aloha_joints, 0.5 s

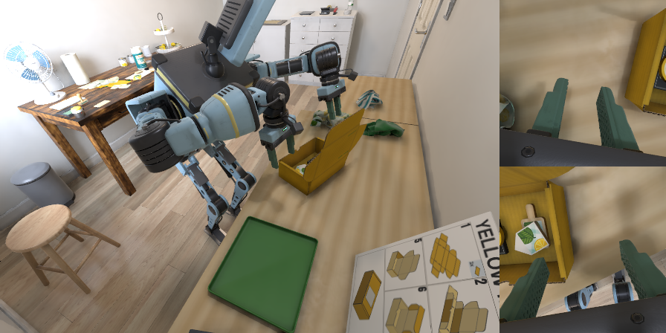R joints 141 29 -86 99 99 -92 74, 532 -97 151, 14 7 -99, -5 -100 -8, 72. L joints 130 55 -74 115 84 -94 50, 537 257 139, 36 -5 -93, -15 -99 -1, 30. Torso joints 278. Base. Camera 836 -555 594, -53 54 -66, 75 66 -7
[2.261, 0.967, -1.290, 2.003, 1.468, -1.635, 0.864, 0.28, 2.462, 0.515, -1.506, 1.727, 1.734, -1.611, 1.289, 0.65, 0.278, 0.000, 0.000, 0.000]

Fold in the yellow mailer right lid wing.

[2.209, 0.806, -1.355, 2.160, 1.177, -1.536, 1.169, 0.28, 2.476, 0.655, -1.489, 1.819, 1.718, -1.602, 1.368, 0.65, 0.279, 0.000, 0.000, 0.000]
